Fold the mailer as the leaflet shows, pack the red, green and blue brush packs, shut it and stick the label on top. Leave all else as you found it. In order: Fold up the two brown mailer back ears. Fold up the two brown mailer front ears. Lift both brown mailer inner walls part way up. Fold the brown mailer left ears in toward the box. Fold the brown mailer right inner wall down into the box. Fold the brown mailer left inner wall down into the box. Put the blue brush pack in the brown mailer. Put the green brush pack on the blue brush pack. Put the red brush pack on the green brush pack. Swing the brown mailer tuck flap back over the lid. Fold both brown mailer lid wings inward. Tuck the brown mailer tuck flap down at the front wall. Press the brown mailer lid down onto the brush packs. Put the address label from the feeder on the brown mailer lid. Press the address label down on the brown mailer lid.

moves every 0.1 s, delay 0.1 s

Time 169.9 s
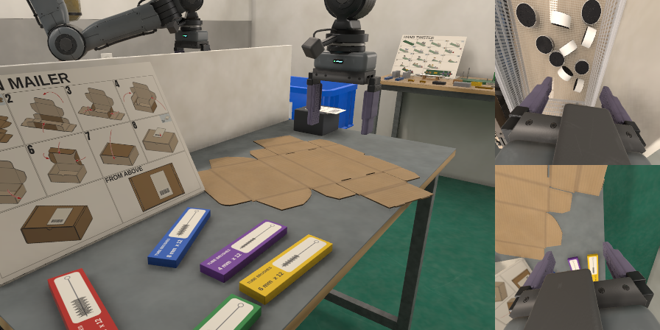C520 R544546425500600500579500439094e514408410 L461541561500600500579500439094e378516542

hold
L500484501507500494500
L500458501517500485500
L500443500523500479500
L500440500524500477500
L500450500520500481500
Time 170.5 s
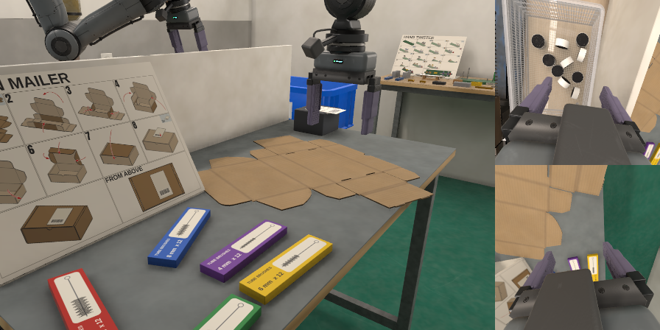C520 R544546425500600500579500439094e514408410 L461519561528591531579497438094e369514561

L500465500515500487500
L500480500508500492500
L500492500
hold
L501500500500500500500
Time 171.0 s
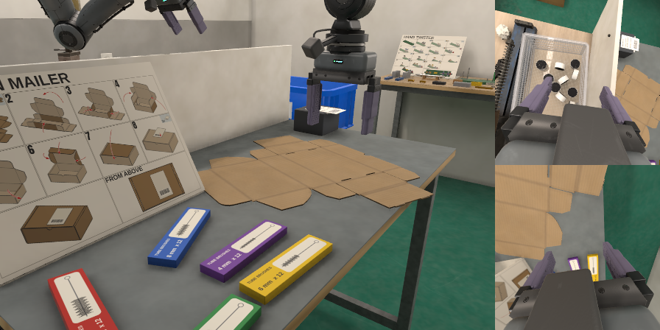C520 R544546425500600500579500439094e514408410 L461508561540581543578495438094e369509574

hold
hold
B500496495
B500485482
B499470466
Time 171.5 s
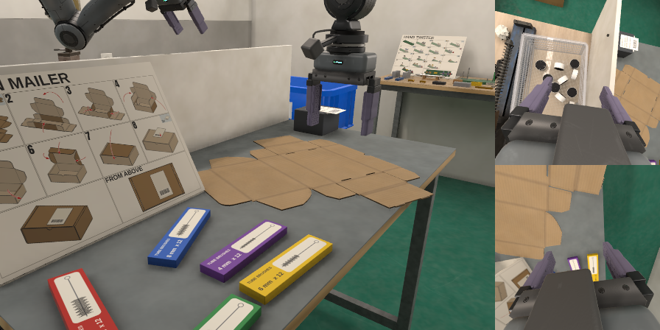C520 R544547421500600500578500437094e514408405 L464508559540581543577496436094e374509573

L503500496 B498457451
B497448441
B496444436
B496445436
B496449441
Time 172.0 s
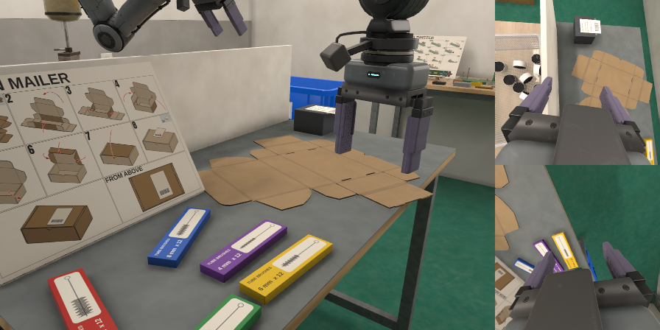C520 R546546369500600500562500421094e513408361 L499508521549581532560495421094e413509556

B497458451
B498470464
B499485481
hold
hold
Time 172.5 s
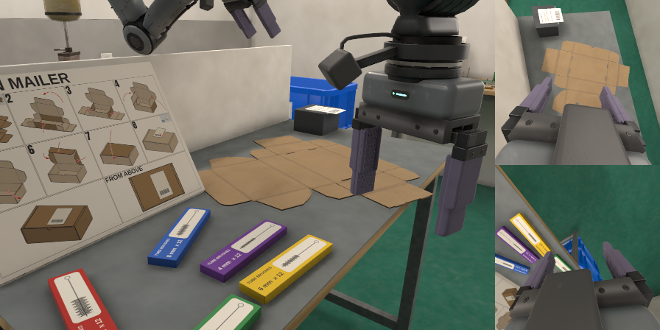C520 R542546342500600500552500415094e508408339 L512508499552581527551495414094e431509544

hold
hold
hold
hold
hold
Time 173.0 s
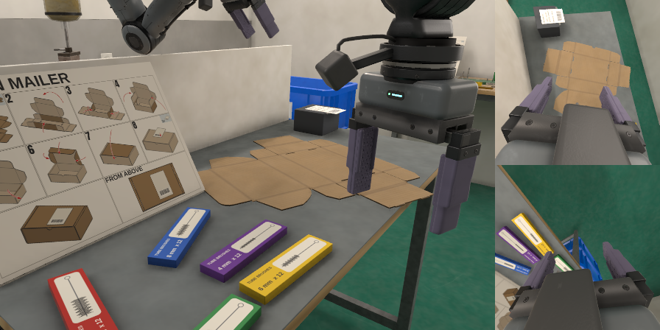C520 R542546343500600500552500415094e508408340 L512508500552581527551495414094e430509544

L501500499
L504500498502503499500
L510501495505508498500
L517503491508513496500
L523505486510519495500
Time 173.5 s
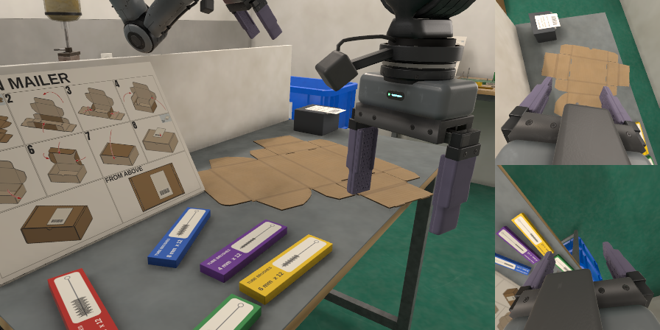C520 R542546343500600500552500415094e508408339 L516509497558577526541500409094e433507546

L527508482513524495500
L528512477516529496500
L527518475518533497500
L523527474519536499500
L517536477520539501500e518477516
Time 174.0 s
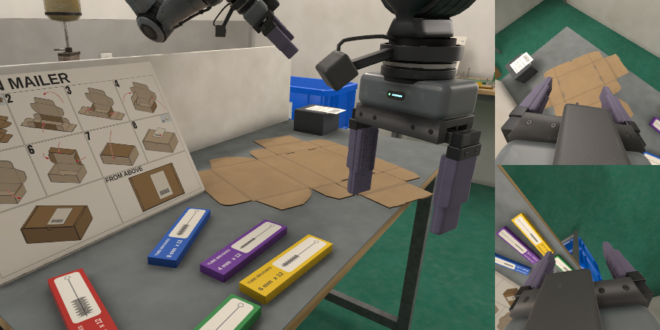C520 R542546343500600500552500415094e508408339 L531518485573567511487530405094e441499552

L509544483521540505500e519474518
L501551494521540509500e517474516
L492557506521539513500e515474516
L484557521520536516500e514473515
L478553535517531519500e513471514
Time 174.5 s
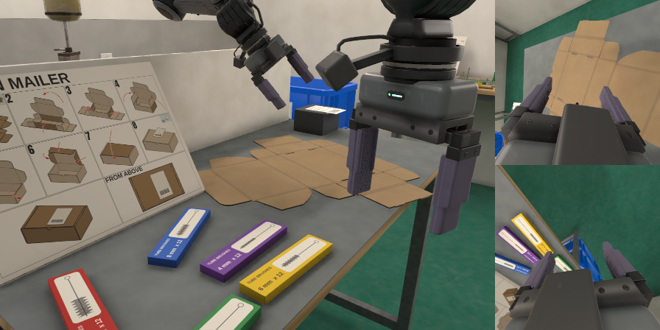C520 R542546343500600500552500415094e508408339 L530546485558581489424549458094e451484562

L474546546515526521500e512471513
L472537553514522522500e511472511
L471526555512518522500e510474509
L473516553509513520500e508476508
L476509548507508517500e506480506
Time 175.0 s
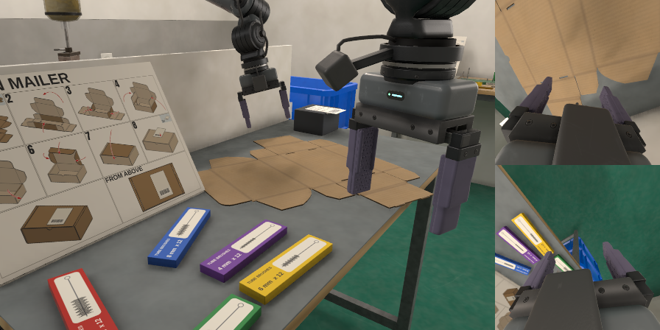C520 R542546343500600500552500415094e508408339 L515565513518598494402518502094e456469568

L480504540505506514500e505484504
L485501529504504511500e504489502
L491499518503502507500e503493501
L496499507
L499500501500500501500
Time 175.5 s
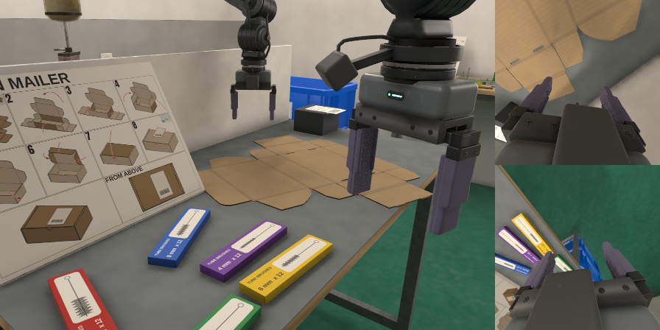C520 R542546343500600500552500415094e508408340 L507565527500600500400500509094e457463570

hold
hold
R501501504500499500460 L500500500500500500460
R505505524500493500460 L500500500500500500460
R509510546500487500460 L500500501500500500460
